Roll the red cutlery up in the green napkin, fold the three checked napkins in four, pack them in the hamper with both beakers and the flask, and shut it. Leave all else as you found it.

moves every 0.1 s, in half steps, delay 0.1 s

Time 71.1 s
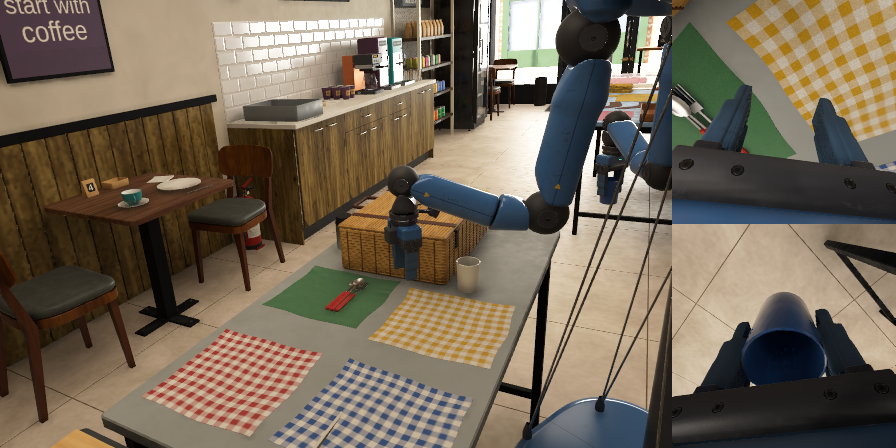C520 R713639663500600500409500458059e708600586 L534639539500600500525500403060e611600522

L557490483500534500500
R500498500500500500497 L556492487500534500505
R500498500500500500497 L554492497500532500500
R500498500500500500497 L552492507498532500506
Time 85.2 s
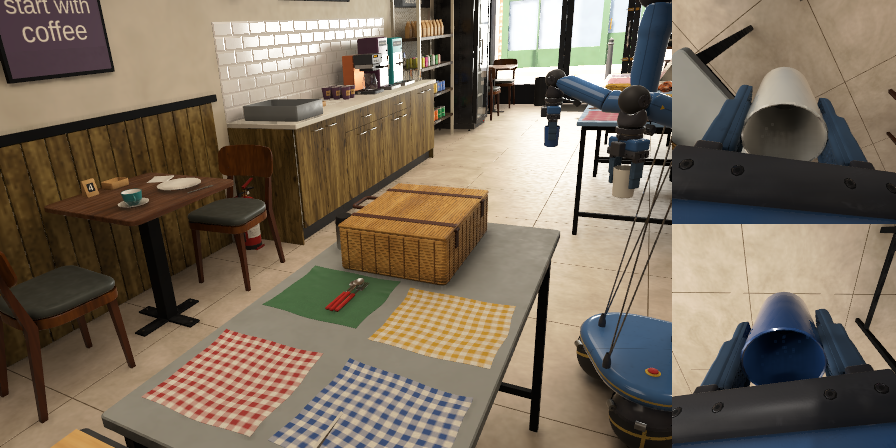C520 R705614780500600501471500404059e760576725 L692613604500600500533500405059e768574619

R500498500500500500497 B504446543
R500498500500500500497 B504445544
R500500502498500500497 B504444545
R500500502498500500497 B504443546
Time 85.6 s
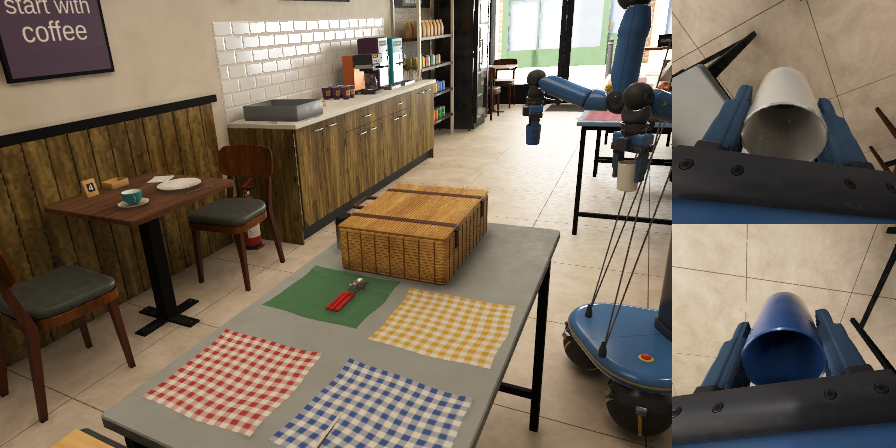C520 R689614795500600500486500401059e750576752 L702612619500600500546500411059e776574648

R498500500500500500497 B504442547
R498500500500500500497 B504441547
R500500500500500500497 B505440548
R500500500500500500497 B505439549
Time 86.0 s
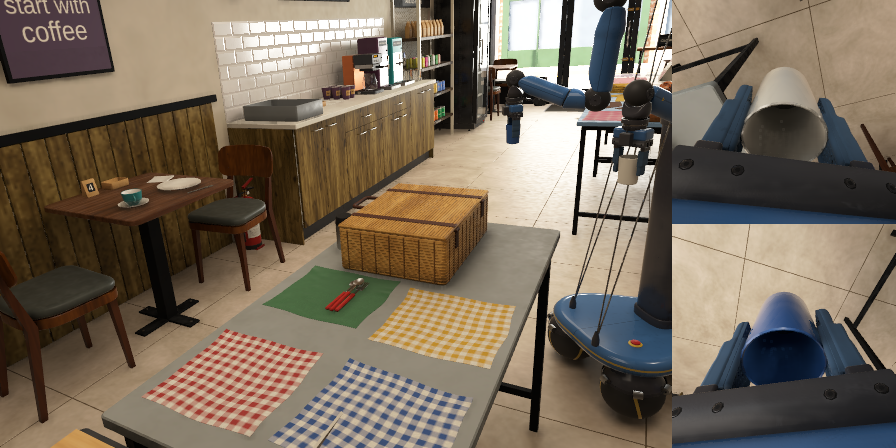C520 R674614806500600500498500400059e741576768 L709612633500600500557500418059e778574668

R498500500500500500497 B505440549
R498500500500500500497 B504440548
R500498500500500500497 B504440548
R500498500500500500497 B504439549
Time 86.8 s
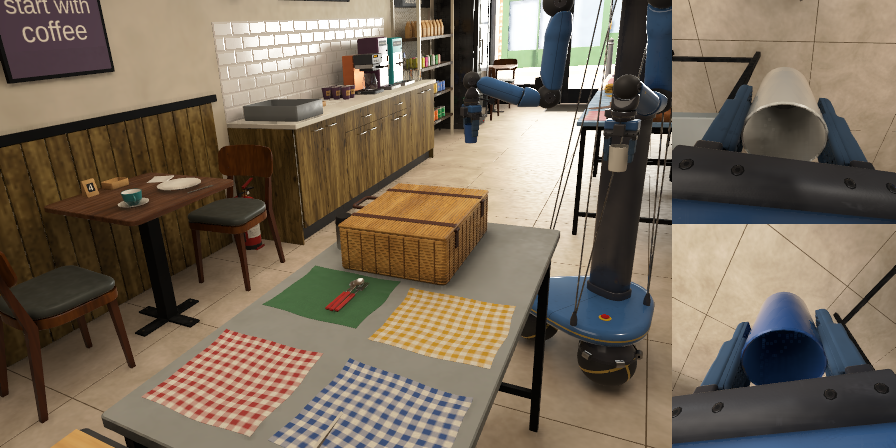C520 R633614823500600500528500404059e709576807 L719612668499600500579500439059e774574722

R500500498500500500497 B504443546
R500498498500500500497 B504444545
R500498500500500500497 B504445544
R500498500502500500497 B504446543
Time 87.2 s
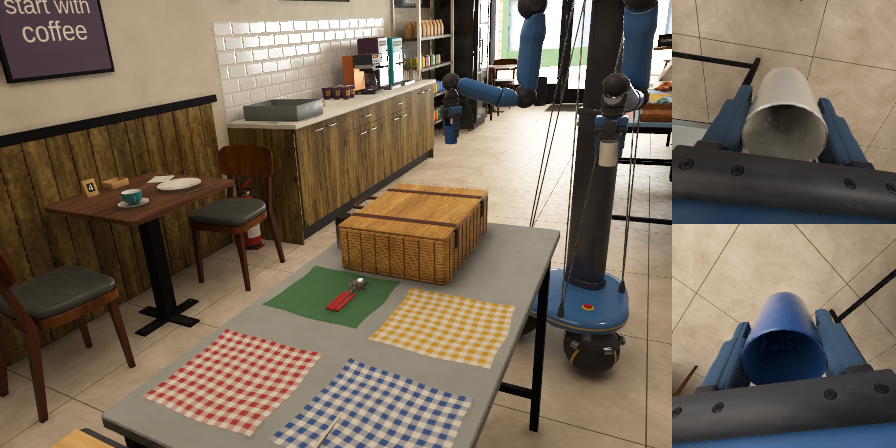C520 R612614826500600500542500409059e689576821 L719612686500600500587500451059e766574747

R500500500502500500497 B504448542
R500500498500500500497 B503450540
R500498498500500500497 B503452538
R500498498500500500497 B503454537
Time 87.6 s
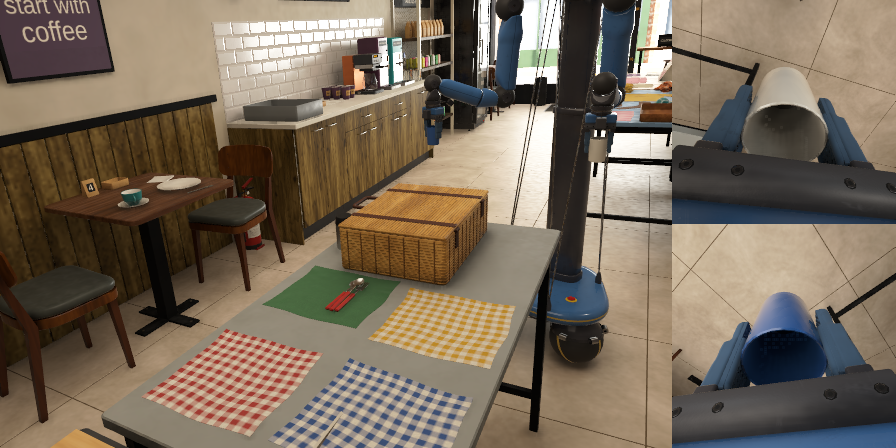C520 R593614827500600500553500415059e670576832 L717612702500600500593500463059e756574769

R502498498500500500497 B503456536
R500498500500500500497 B502458534
R500498500500500500497 B502460532
B502462530
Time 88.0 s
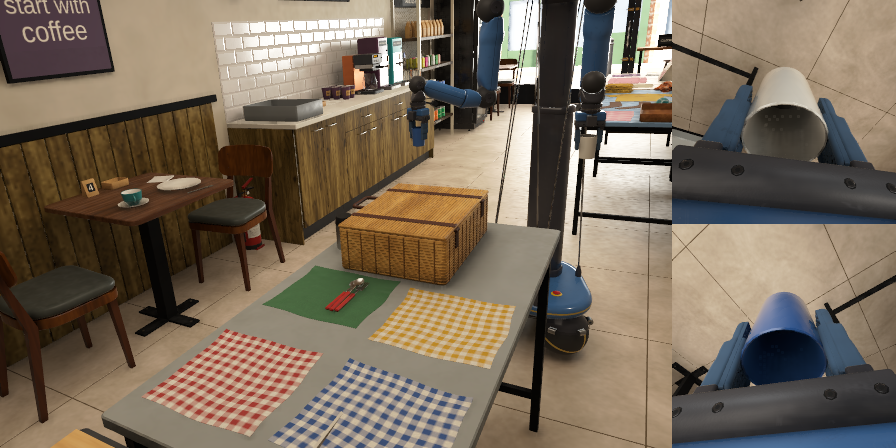C520 R577614826500600500562500422059e653576839 L714612715500600500596500473059e745574786

R502500498500500500497 B502465528
R502500498500500500497 B502468526
R502498498500500500497 B502471524
B501473521
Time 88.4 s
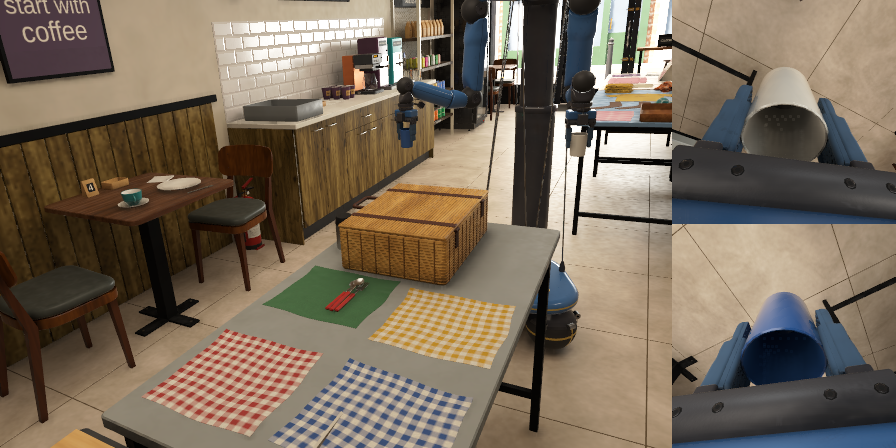C520 R564615823500600500569500428059e639576843 L710612725500600500598500482059e735574798

R500498498500500500497 B501476519
R500498500 B501479517
B501482515
R502498500500500500497 B500485512
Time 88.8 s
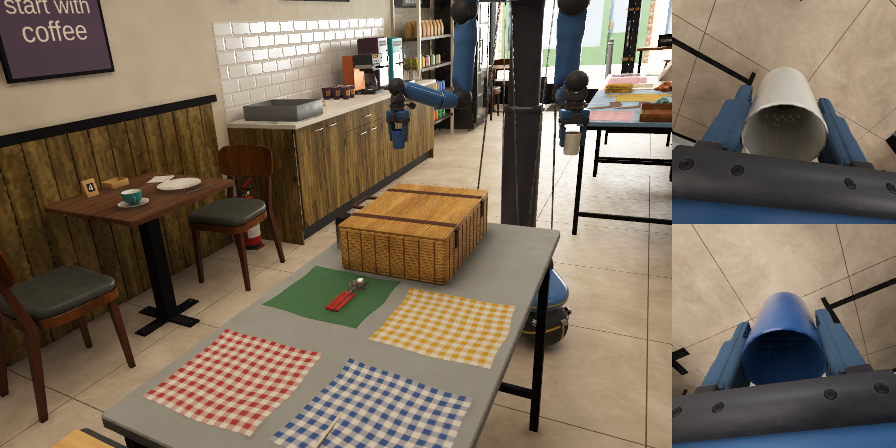C520 R554614821500600500574500432059e627576846 L707612732500600500599500488059e726574808

R502498498500500500497 B500488509
R502498498500500502497 B500492507
R502498500500500502497 L502498500500500500497 B501495504
L502500500500500500497
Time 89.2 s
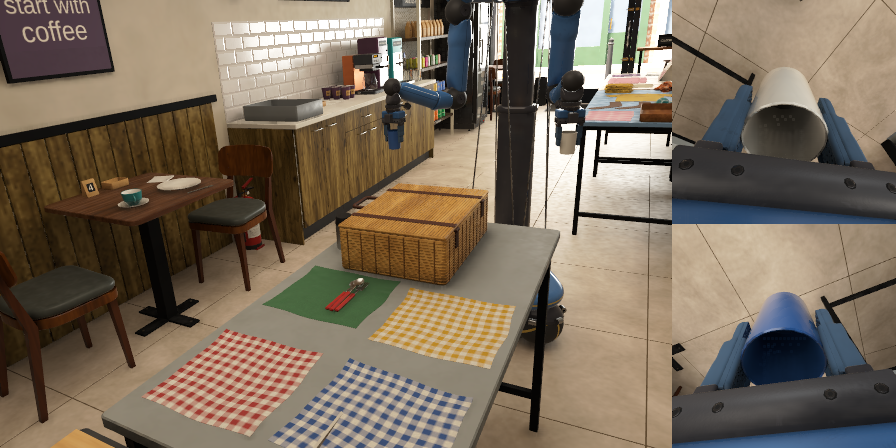C520 R551614819500600500575500434059e624576846 L706612735500600500600500491059e724574810

L502500498500500500497
R500498498500500500497
R500498500500500500497
R500500500500500500497
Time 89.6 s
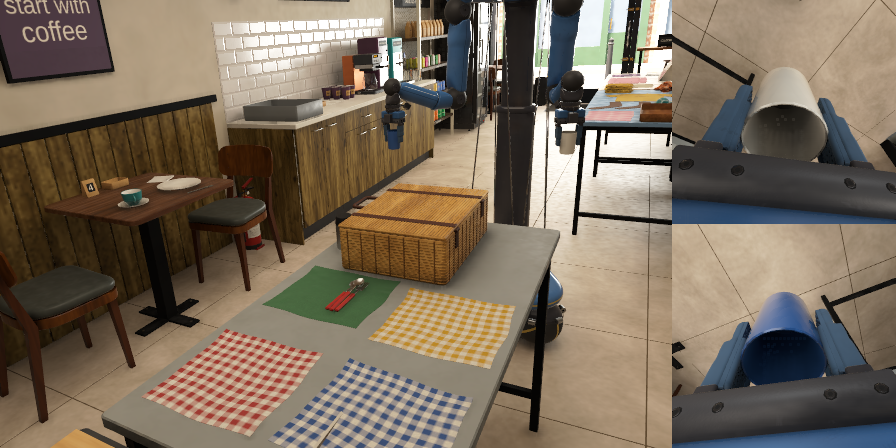C520 R551614819500600500575500434059e623576846 L706612735500600500600500491059e724574810

hold
hold
R500498500500500500497
R502498500500500500497
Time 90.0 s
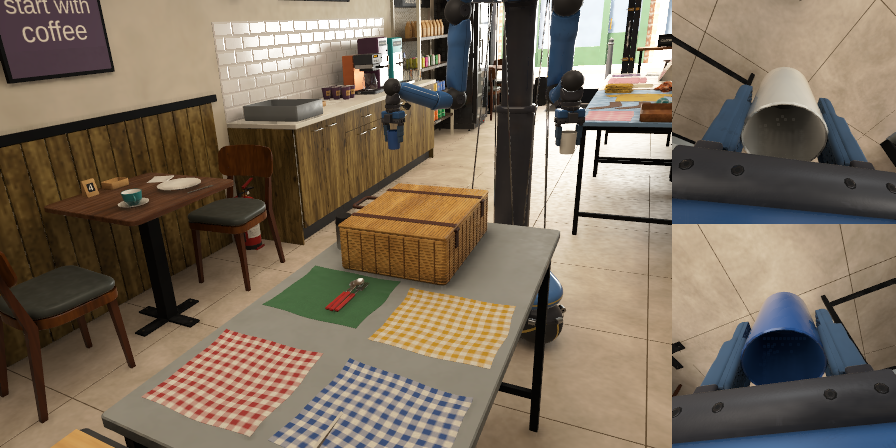C520 R551614819500600500575500434059e623576846 L706612735500600500600500491059e723574810

R502498500500500500497
R500498500500500500497
R500498500500500500497
R500500502500500500497
R500500502500500500497
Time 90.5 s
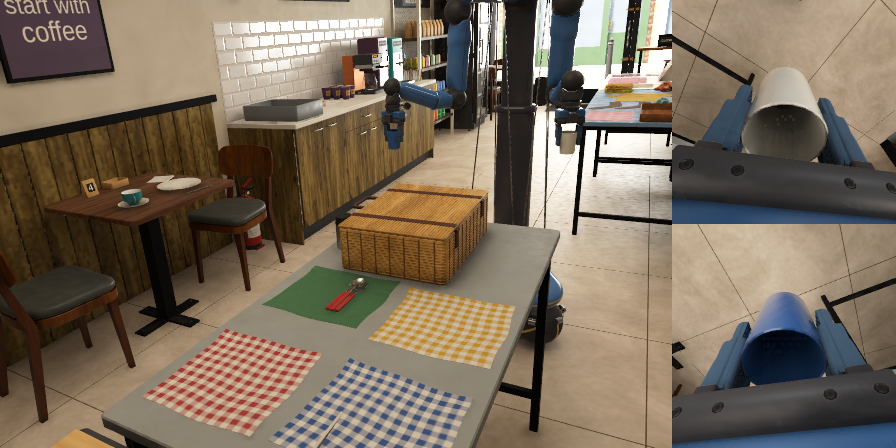C520 R551614819500600500575500434059e623576846 L706612735500600500600500491059e723574810

hold
R500498500500500500497
R500498500500500500497 L500500500500500500497
R500500500500500500497 L500500500500500500497
R500500500500500500497 L500498500500500500497
L500498500500500500497
R500498500500500500497
R500500500500500500497 B500499501
R500500500500500500497 L500500500500500500497 B500497503
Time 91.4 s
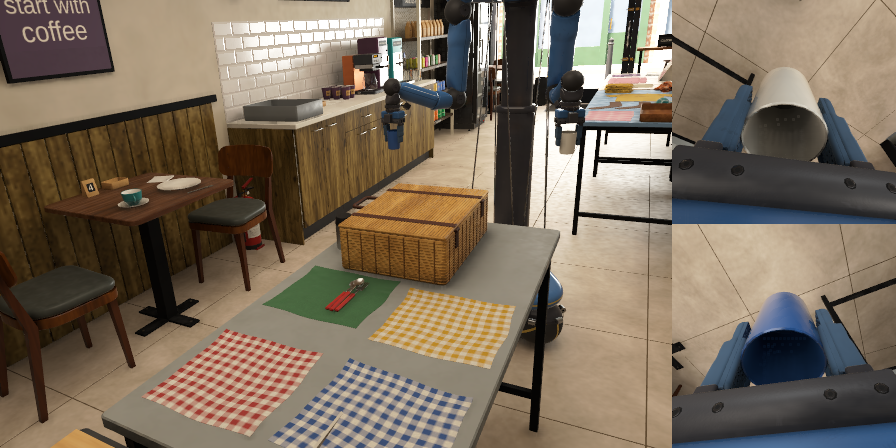C520 R550614819500600500575500434059e623576846 L706612735500600500600500491059e723574810

B500494505
R500500502500500500497 B500490507
R498500502500500500497 B500487509
R498500502500500500497 B500485512
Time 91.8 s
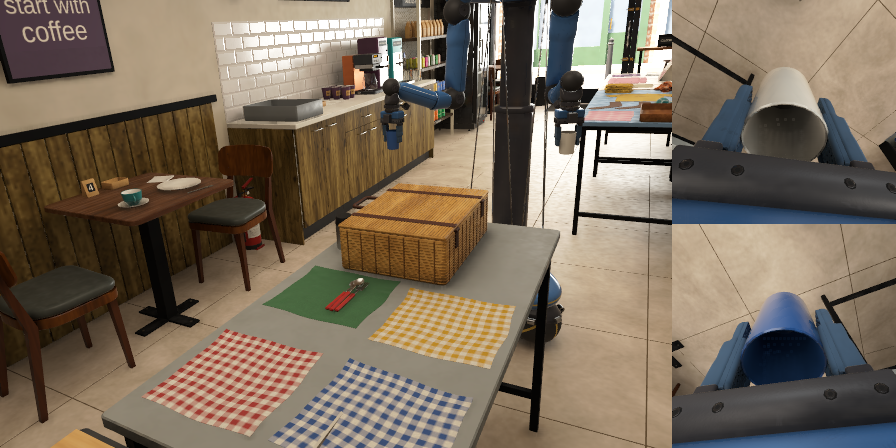C520 R549614818499600500576500435059e621576847 L705613736500600500600500493059e722574812

R498500502500500500497 B500482514
R500498502500500500497 B501480516
R500498500 B501477518
R500500500500500500497 B501475520
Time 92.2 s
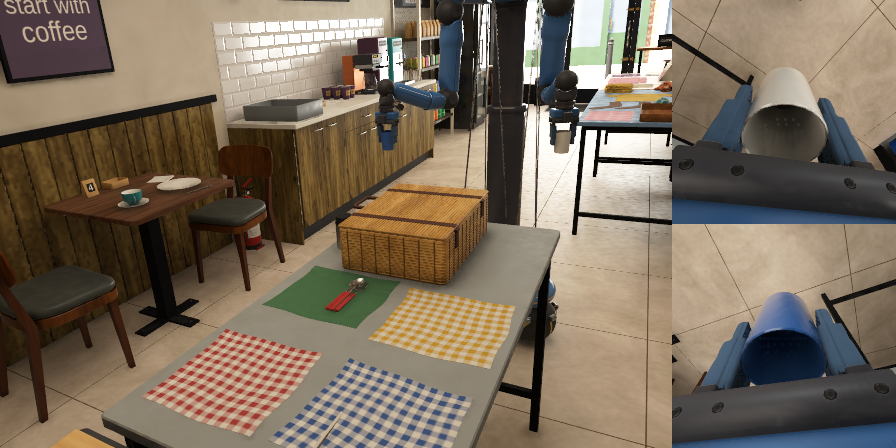C520 R543614817499600500579500439059e614576848 L702612741500600500600500497059e716574818

R498500500500500500497 B500472522
R498500502 B501469524
R498500502500500500497 B501466525
R500500502500500498497 B501464527
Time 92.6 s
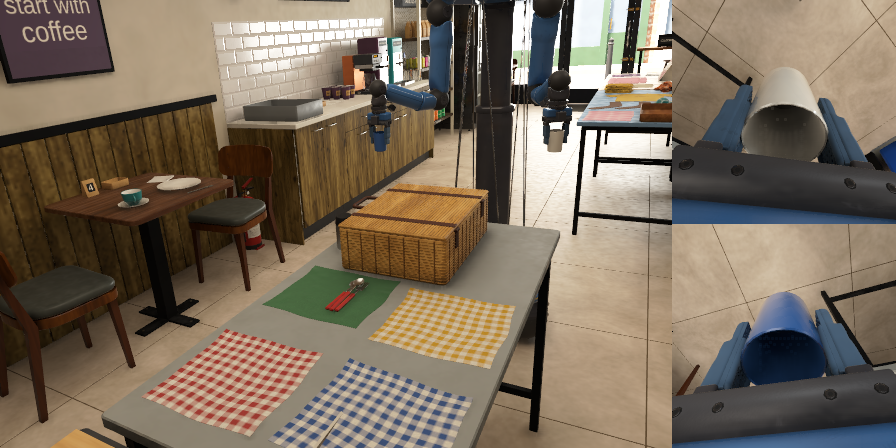C520 R532614812499600500583501445059e599576849 L697613750500600500600500505059e703574828

R500500500500500498497 B501463530
R498500500500500500497 B502461532
R500500500500500500497 B502458533
B501456534
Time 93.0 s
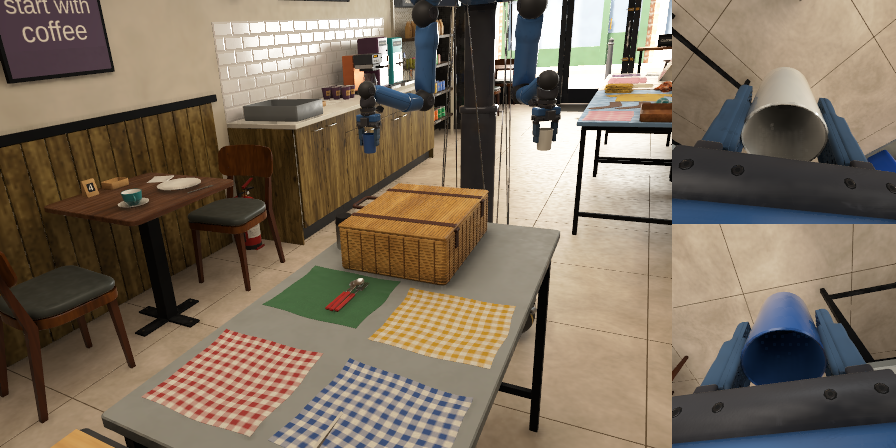C520 R522614807500600500588500452059e587576849 L691612758500600500599500513059e692574835

R498500500500500500497 B501454536
R498500502498500500497 B502452537
R498500500498500500497 B502450538
R500500500500500500497 B502449540
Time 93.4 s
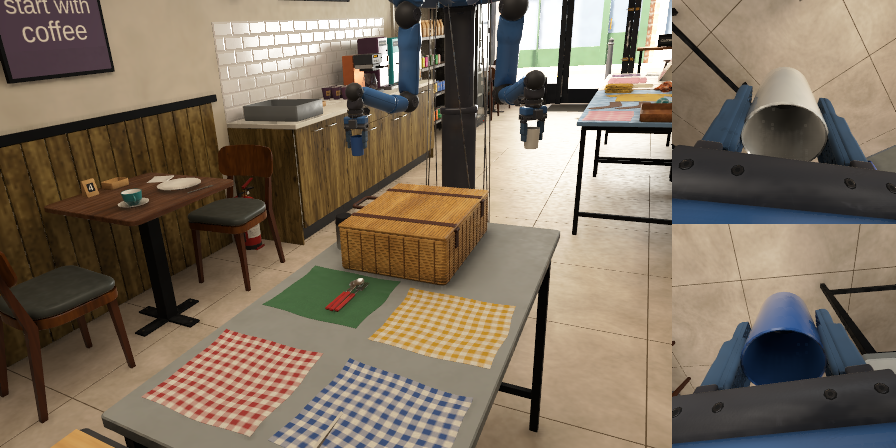C520 R508614799500600500592500462059e568576848 L682612769500600500597500524059e674574846

R500500498502500500497 B502448541
R500498498500500500497 B503446542
R498498500500500500497 B503445543
R498500500500500500497 B503444544
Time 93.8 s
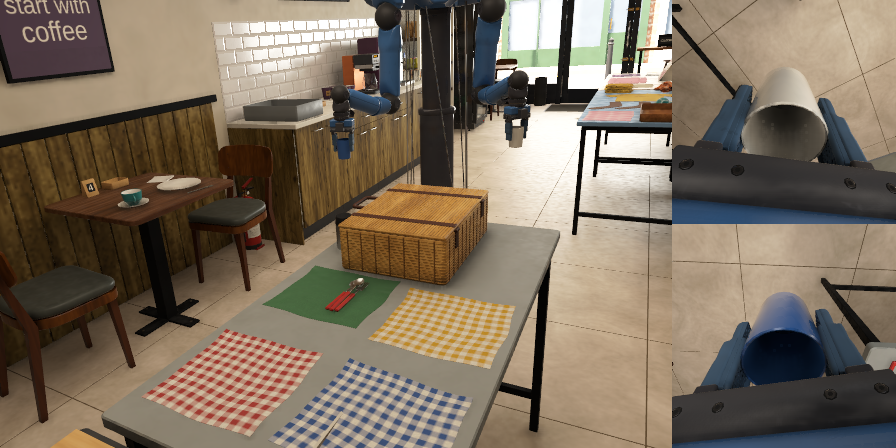C520 R493614787500600500596500474059e547576843 L670613779500600500593500536059e652574855

R500500500500500500497 B503443545
R500500500500500500497 B503442545
R500500500500500500497 B502441546
R500500498500500500497 B502441547
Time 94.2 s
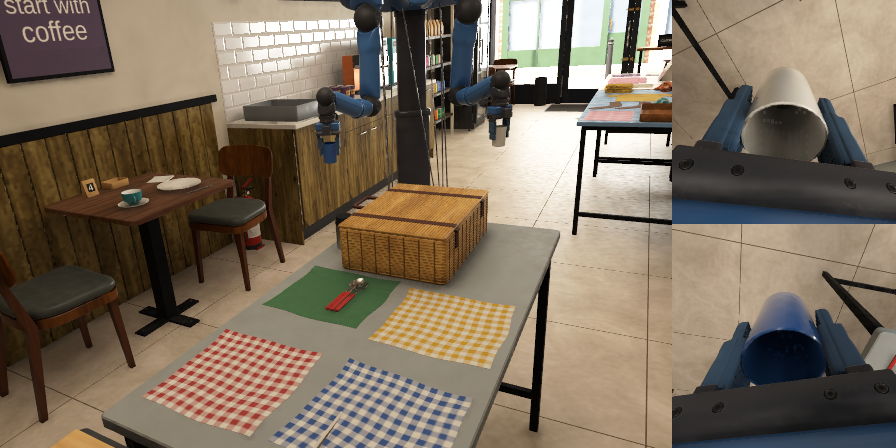C520 R479614773500600500599500487059e524576836 L655612789500600500588500548059e628574861

R500500500500500500497 B503441547
R500498500500500500497 B503440546
R500498498500500500497 B503439547
R498500498500500500497 B503440547
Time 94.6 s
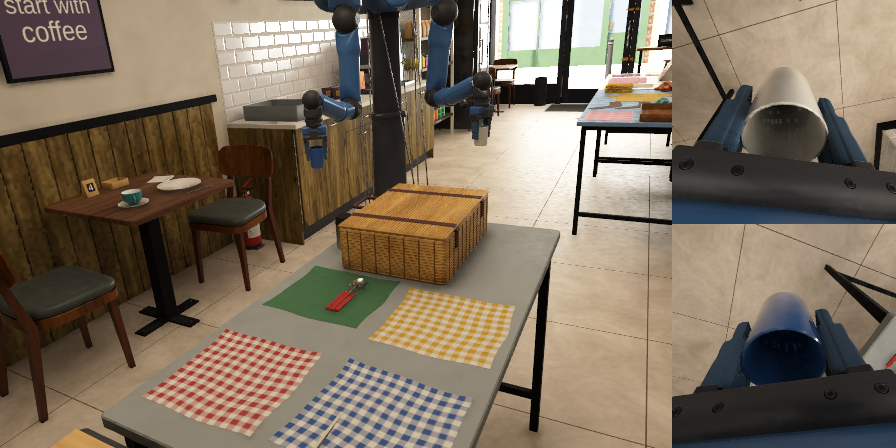C520 R467614756500600500600500502059e502576824 L638612797500600500580500560059e601574865

R498500498500500500497 B503440547
R500500500500500500497 B503440547
R502500500500500500497 B503440547
R502500500500500500497 B503441547
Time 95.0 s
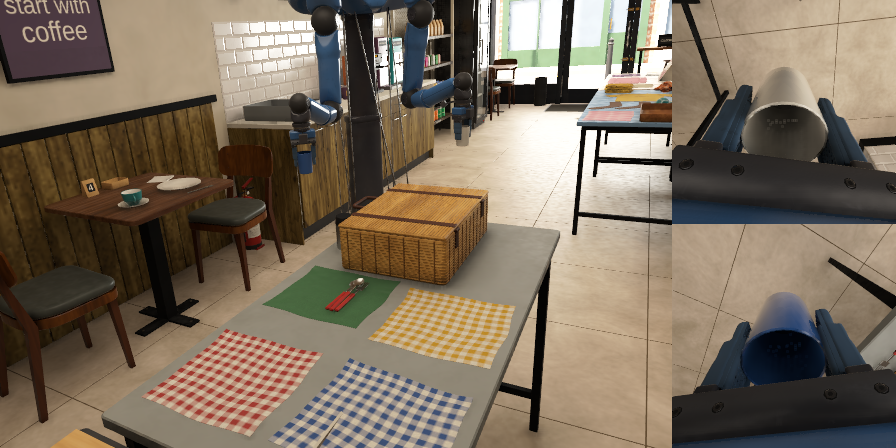C520 R456614736500600499599500516059e482576810 L620612803500600500570500571059e573574864

R500498498500500500497 B503442546
R500498498500500500497 B503442545
R502500500500500500497 B503443544
R500500500500500500497 B502444544
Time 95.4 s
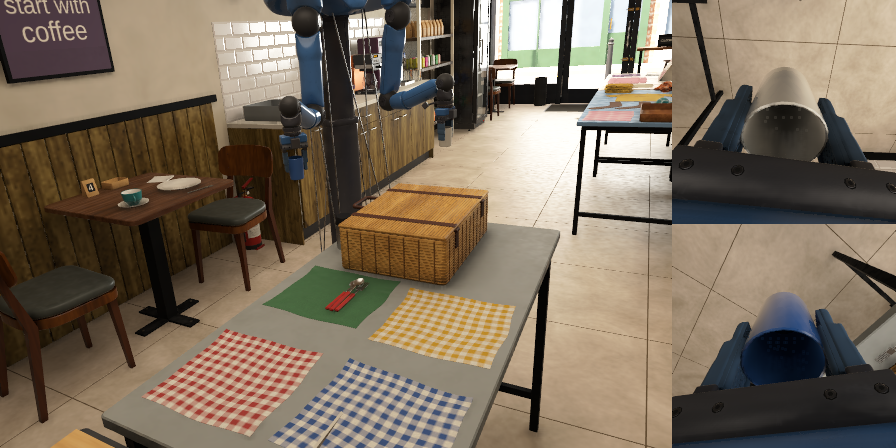C520 R450614716500600499595500530059e464576792 L602612805500600500559500581059e547574860

R500498500500500500497 B502445543
R502498500500500500497 B502447542
R502498500500500500497 B502448540
R502500500500500500497 B502449539
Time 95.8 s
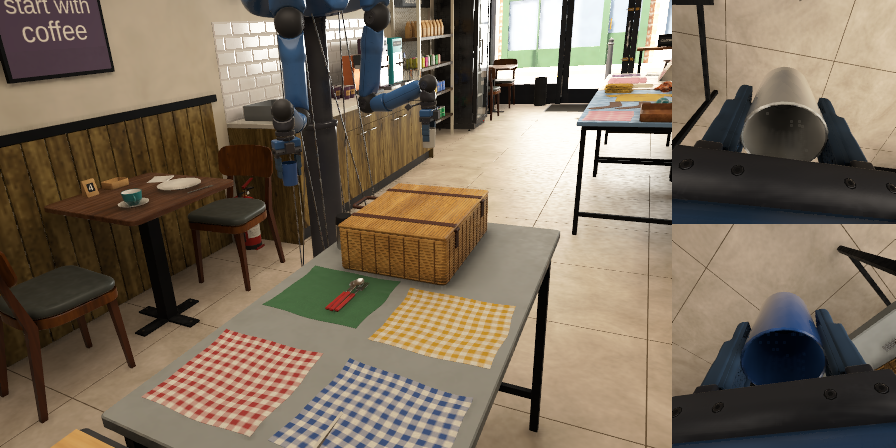C520 R446614697500600499590500543059e450576775 L585612806500600500548500588059e523574852

R500500500500500500497 B502451538
R500500500500500500497 B502453537
R502498500500500500497 B502455536
R502498500500500500497 B502457534
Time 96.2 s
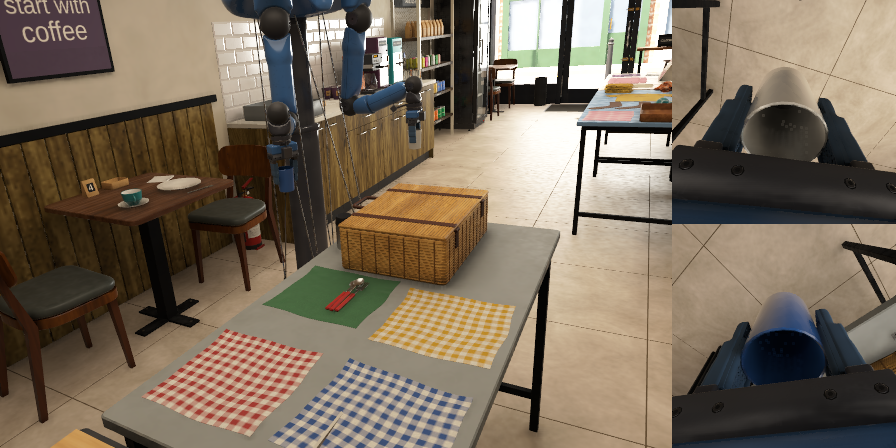C520 R445615679500600500585500553059e440576757 L570612804500600500537500593059e503574843

R502498500500500500497 B502458533
R502498500500500500497 B501460531
R500498500500500500497 B501463529
R500500500500500500497 B501466527
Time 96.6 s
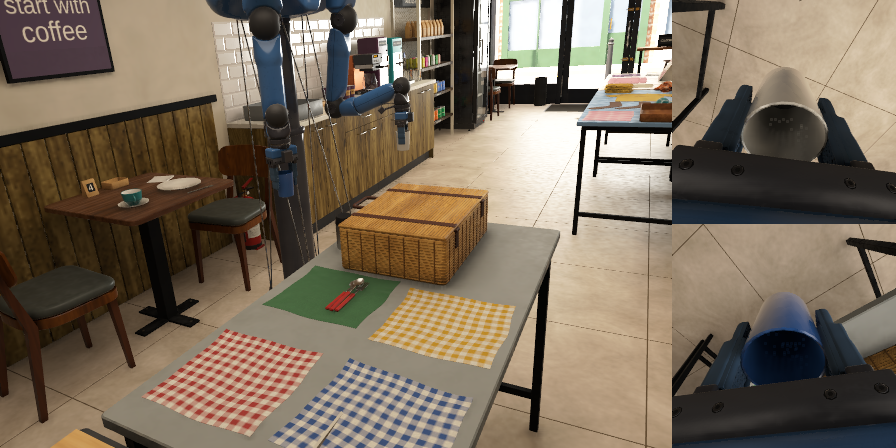C520 R446614664500600500579500562059e433576741 L558612801500600500527500596059e487574833

R500498502500500502497 B501468525
R502498502500500502497 B501470523
R502498502500500500497 B501472522
R502498500500500500497 B500475520
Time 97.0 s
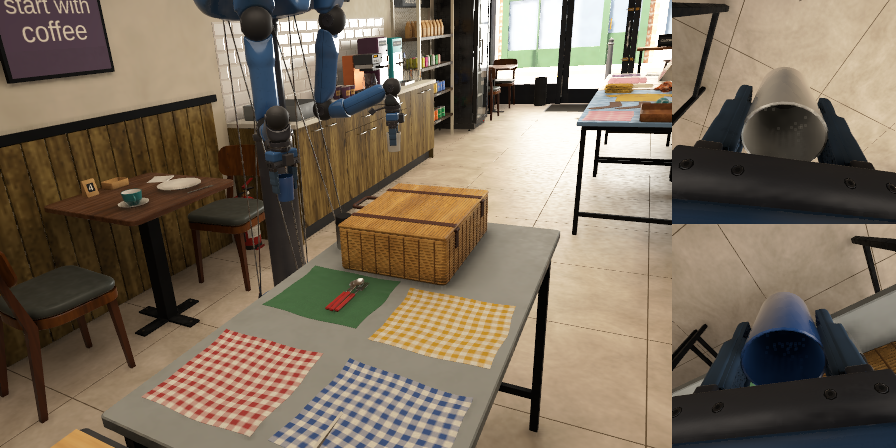C520 R447614653500600500574500568059e428576728 L548612798500600500520500598059e475574824

R500498500500500500497 B500478517
R500500502500500500497 B500481515
R500498502500500500497 B500483513
R502498502500500500497 L502500502500500500497 B500486511
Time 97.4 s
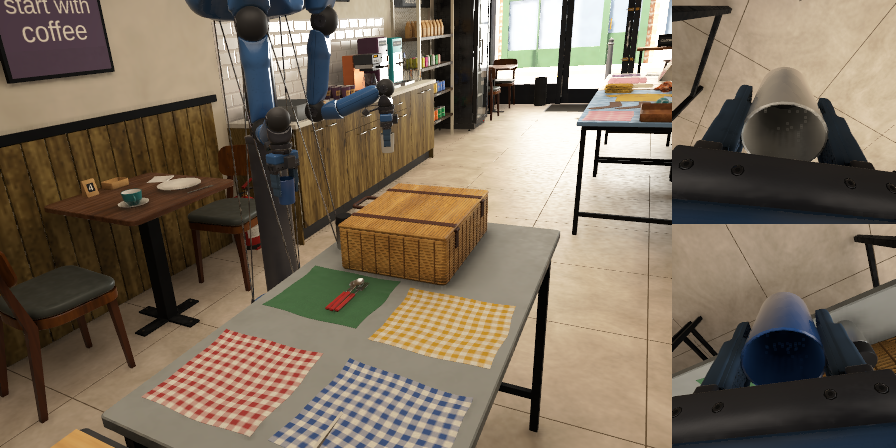C520 R449614645500600500570500572059e426576719 L541612795500600500514500599059e467574817

R502498502500500500497 L502500502500500500497 B501488509
R502498502500500500497 L500500502500500500497 B501491507
R500498500500500500497 L500498500500500500497 B500494505
R500500500500500500497 L500498500500500500497
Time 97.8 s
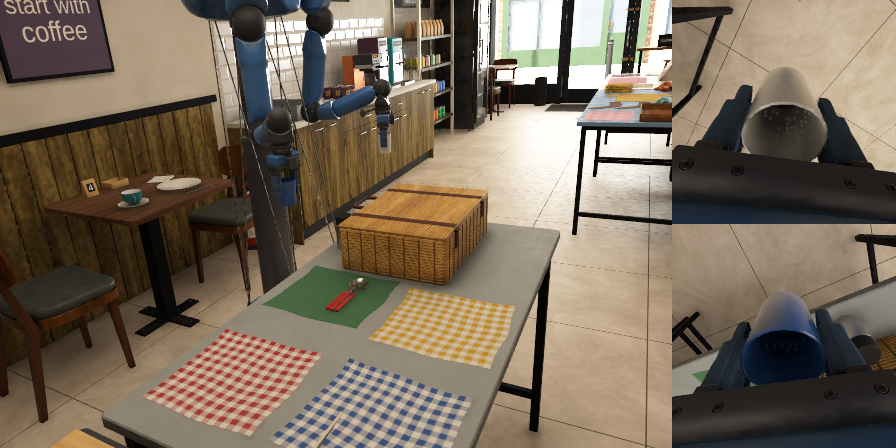C520 R450614641500600500568500574059e425576714 L538613794501600500511500599059e463574813

R500498502498500500497 L500500502500500500497 B500497500
R499496504498500500497 L501500504500500500497 B500490501
R500498502500500500497 L500498502500500500497 B500480502
R497502493502500500497 L497496495500500500500 B500470503
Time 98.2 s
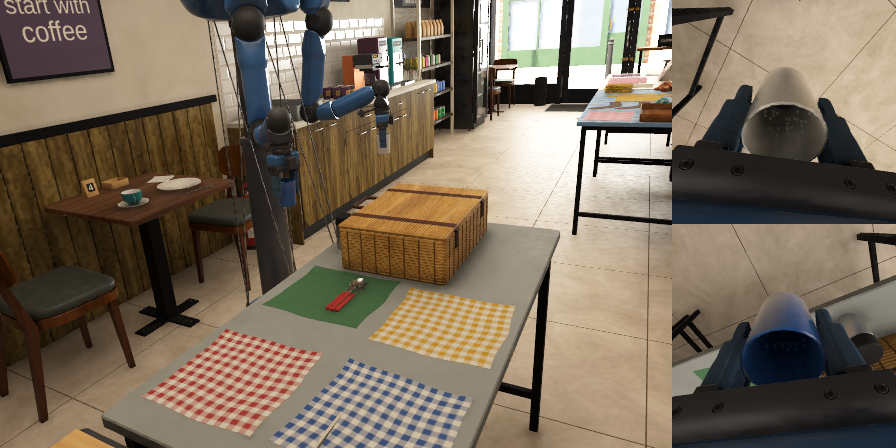C520 R450614639500600499567501574059e424576712 L537613793500600500511500599059e462574812

R494506489502500498497 B500462503
R494506491500500498497 L494496489 B500456503
R497502495500500500497 B500451504
R500498500500500500497 B501449505
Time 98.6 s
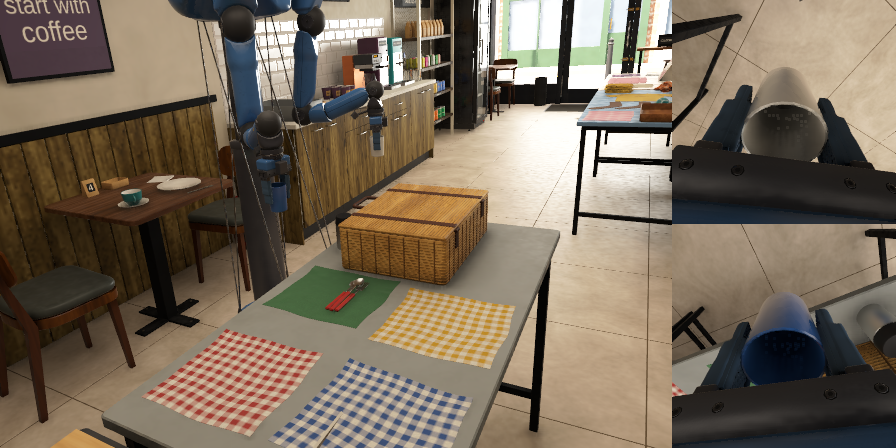C520 R443614625500600499567500575059e416576699 L529612780500600500510500600059e453574798

R502498502500500500497 L502500502500500500497 B501450505
R502498502500500500497 B500452504
R502498502500500500497 L502500502500500500497 B500455504
R500498502500500500497 B501460503
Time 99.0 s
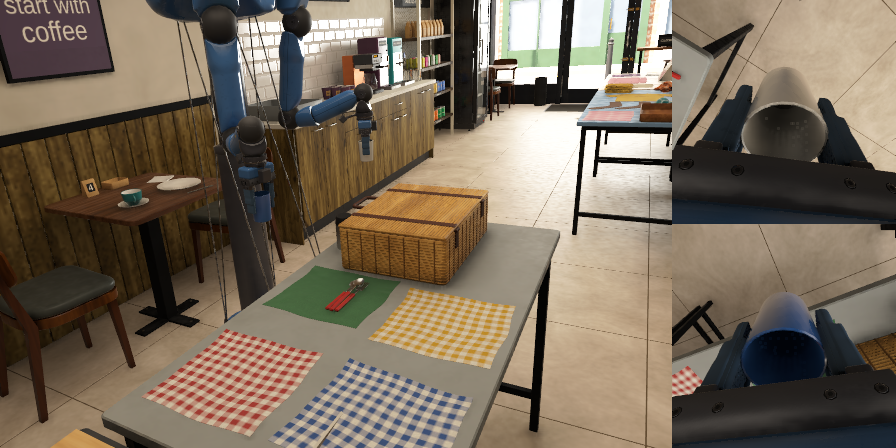C520 R432614604500600500565500576059e403576674 L516612759500600500508500600059e439574775

R500498502500500500497 B501467503
R502498502500500500497 B500475502
R503496505500500500497 B500484502
R503494507498500502497
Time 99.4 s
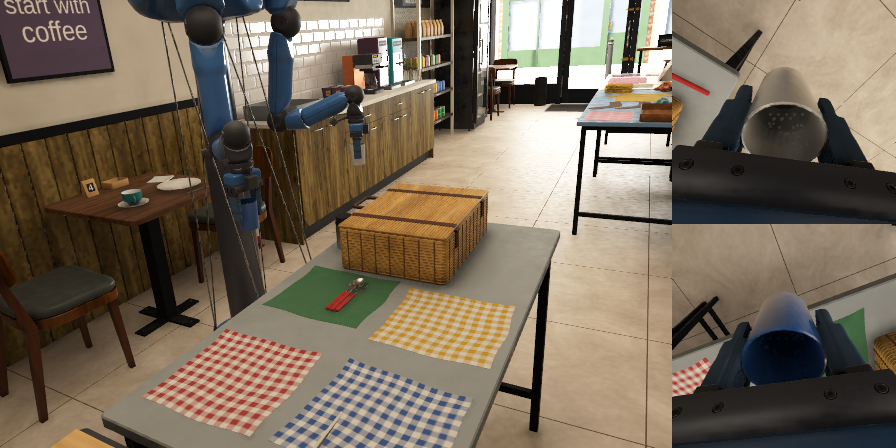C520 R426615591501600500565499576059e398576664 L508612748501600501507499600059e433574765

R503496507498500502497 B505500500
R503496507500500500497 B513501499
R503498503500500500497 B522499500
R506502493500500500497 B529497500
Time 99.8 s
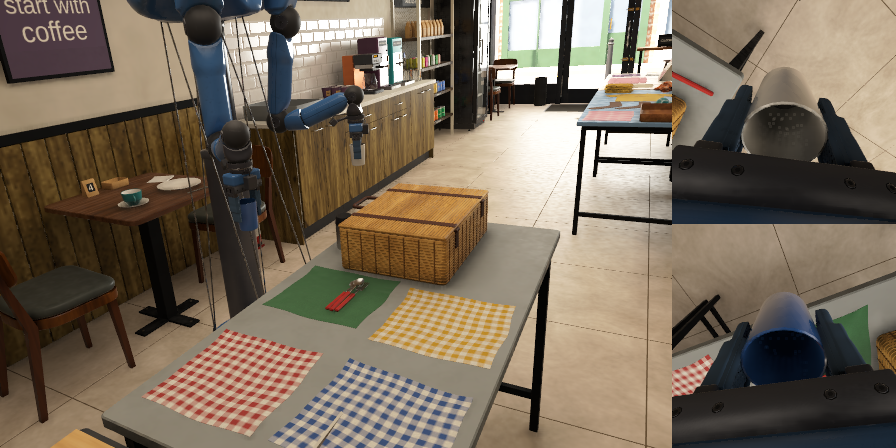C520 R428614591500600499565500576059e400576663 L510612748501600500507500600059e435574764

R506506489502500500497 B532497500
R504504491502500500497 B531497500
R500500500500500500497 B526498500
R496496507498500500497 L497498505498500500497 B518499500
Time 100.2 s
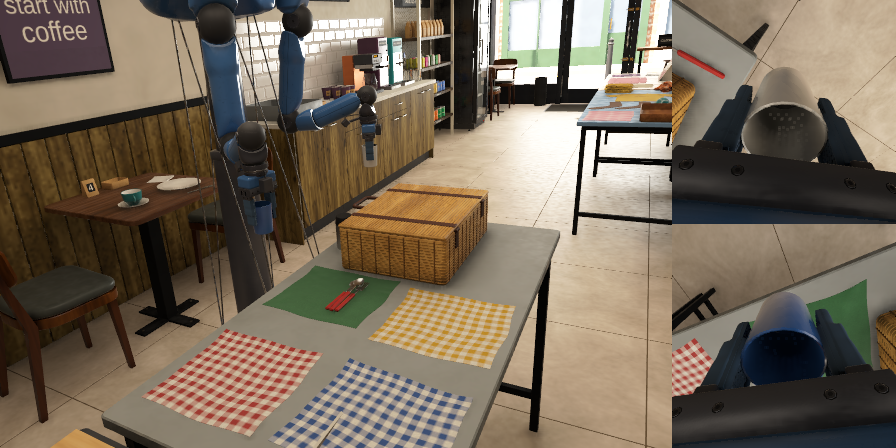C520 R440615582500600500565500576059e412576655 L522613739500600501507499600059e446574756

R494494509498500500497 B509500500
R492494509500500500497
R493496505500500500497
R496498499500500500497
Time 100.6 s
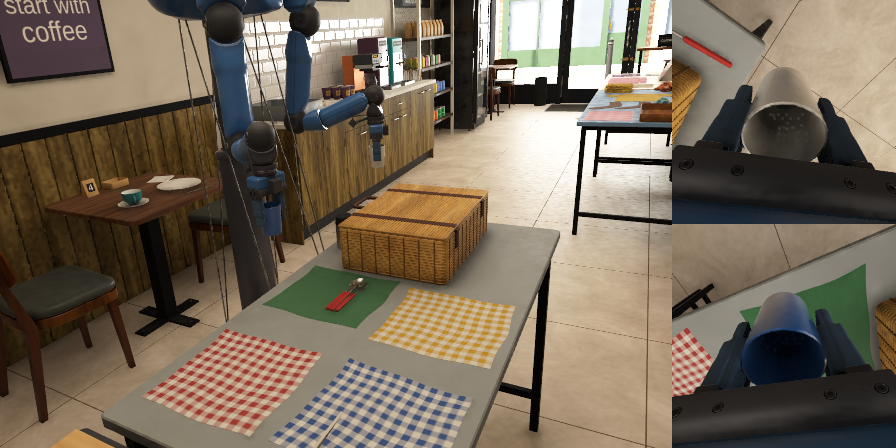C520 R445614580500600500565500576059e416576652 L527613737500600500507500600059e451574753

R501500496500500500497
R503502497500500500497
R502500498500500500497
R502498502500500500497
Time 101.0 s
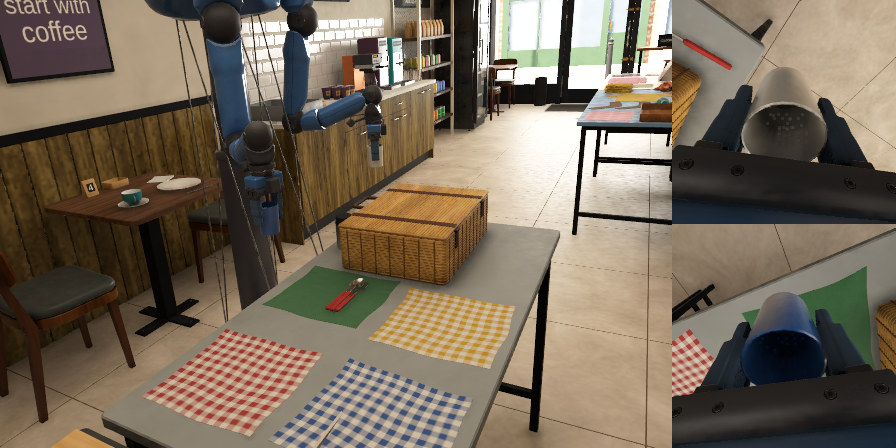C520 R444614580500600500565500576059e416576653 L526612737501600500507500600059e450574753

R500498502500500500497 L498498502500500500497
R498498502500500500497 L498498502500500500497
R498498500500500500497 L498498502500500500497
R500500500500500500497
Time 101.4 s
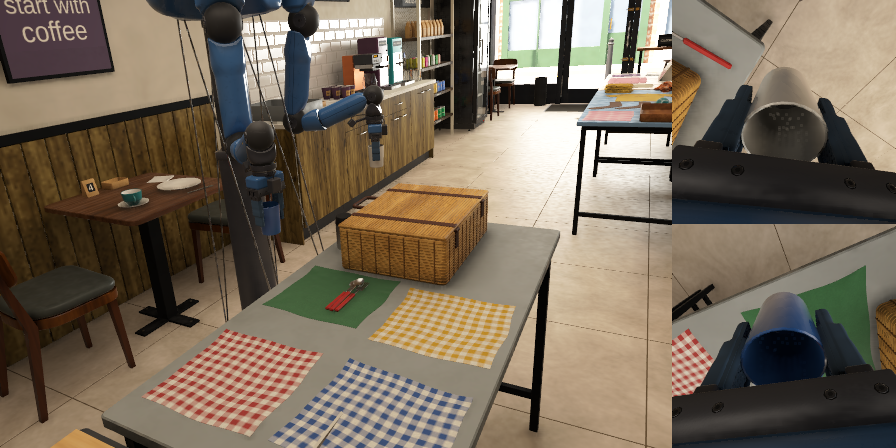C520 R444614580500600500565500576059e416576653 L526612737500600500507500600059e451574753

R500500500500500500497
R500500500500500500497
R500498500500500500497
R500498500500500500497
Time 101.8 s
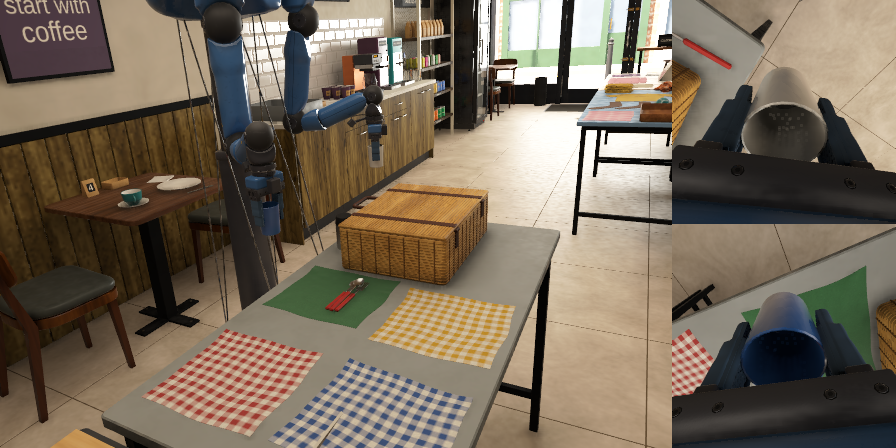C520 R444615580500600500565500576059e416576653 L526612737500600500507500600059e450574753

R500498500500500500497
R500500500500500500497
R500500500500500500497
R500498502500500500497
R500498502500500500497
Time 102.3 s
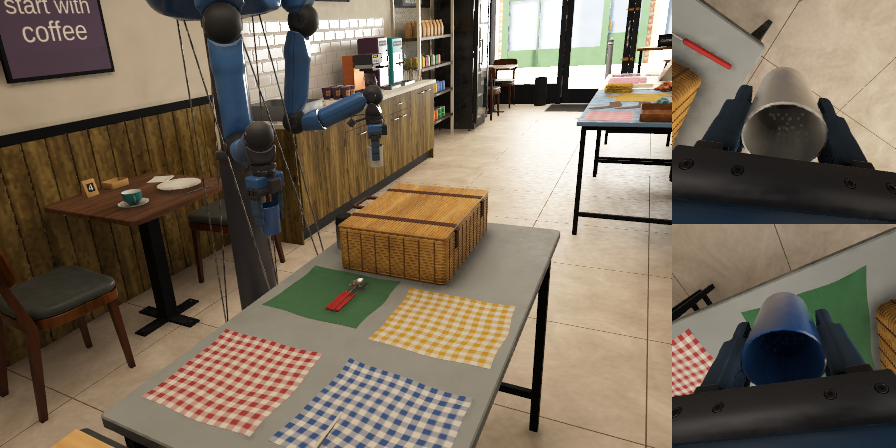C520 R444614580500600500565500576059e416576652 L526612737500600500507500600059e450574753

R498500500500500500497 L500500500
R498500500500500500497
R502498502500500500497 L500498500
R512500513500498500497
R522504523500496500497
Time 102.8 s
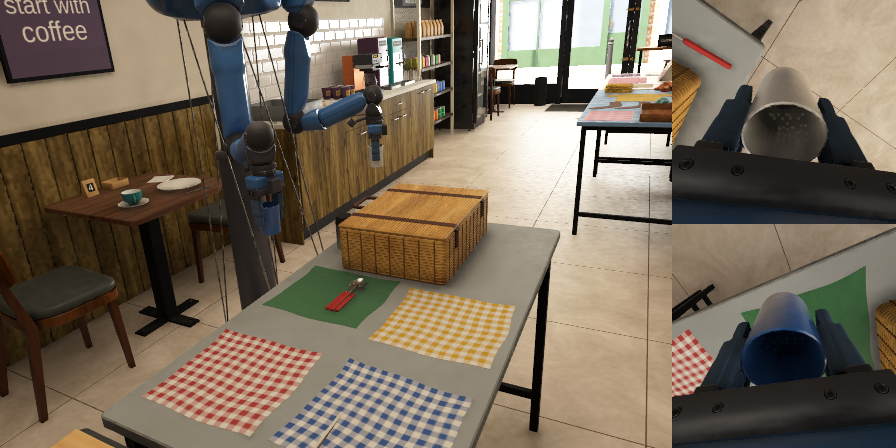C520 R445615581500600500564500577059e416576653 L526612737500600500507500600059e451574753

R533508536500494500497 L500500502500500500497
R545510548500492500497 L500500502500500500497
R555514561500492500497 L500498500500500500497
R562516566500490498497 L500498500500500500497
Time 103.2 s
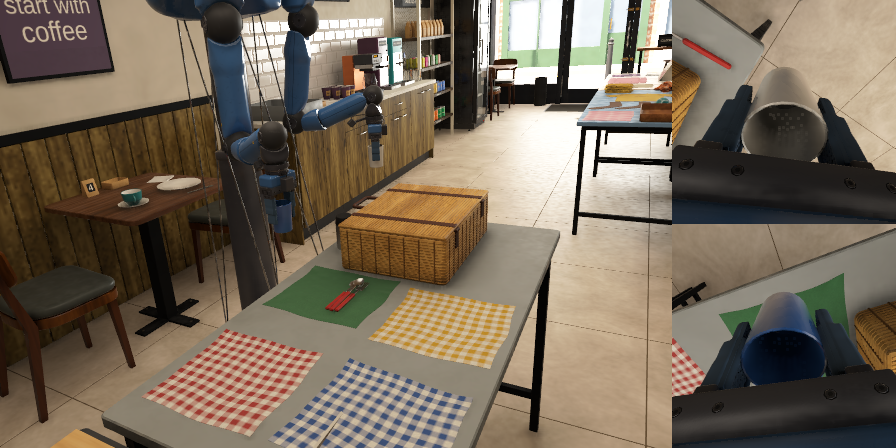C520 R455617592499600499560501580059e413576658 L526612737500600500507500600059e451574753

R565516571500488498500 L500500500500500500497
R567516571500488498497 L500500500500500500497
R565520569502490498497
R562524564502490498497 L498498500500500500497
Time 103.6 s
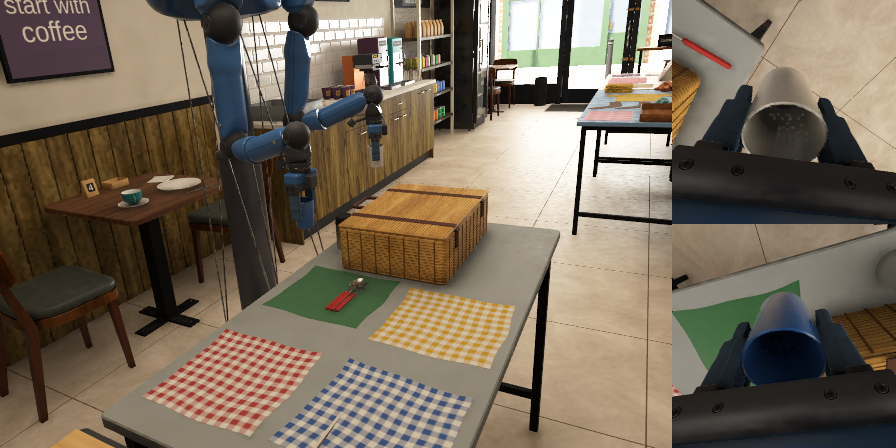C520 R467621605500600499554501584059e411576660 L526612737500600500507500600059e451574753

R554538554500492498500
R542552542500494500497
R529560527
R519564516500498498497
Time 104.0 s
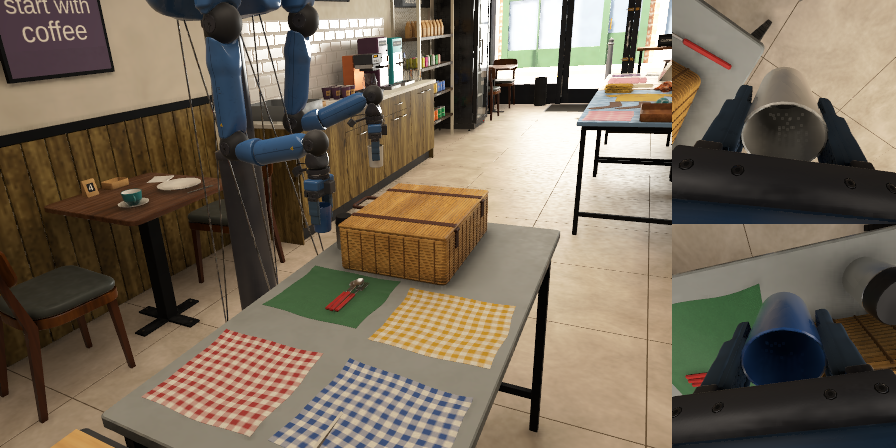C520 R479632617499600499549501587059e411576658 L526612737500600500507500600059e450574753

R512564509500500498497
R509560506500500498497
R505550503500500498497
R503538503500500500497
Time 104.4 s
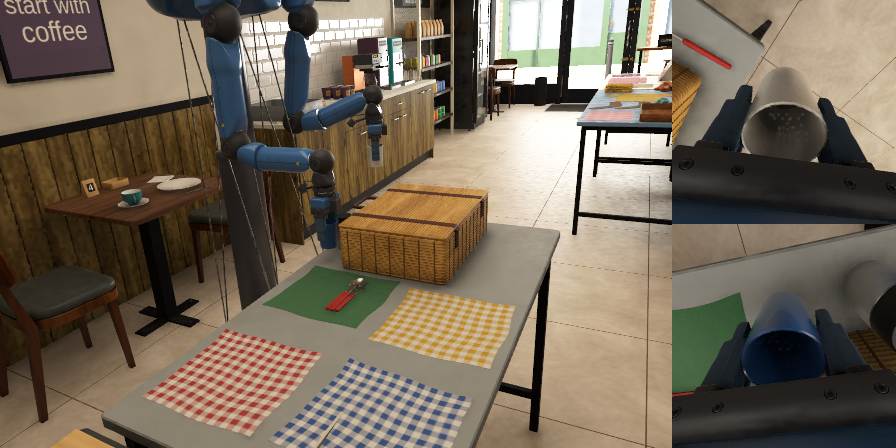C520 R481644618500600500549500587059e412576657 L526612737500600500507500600059e450574753

R502532500500500500497
R500530500500500500497
R498526500500500500497
R500520500500500500497
